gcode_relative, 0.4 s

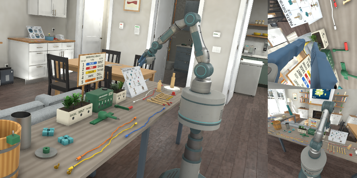R 626 -89 375, 60 -9 -80, -61 60 -52, 24. Base. Camera -354 2008 743, 42 -87 -25, -88 -46 11

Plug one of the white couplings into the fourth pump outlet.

G91 G1 X0.2 Y0.5 Z-36.1
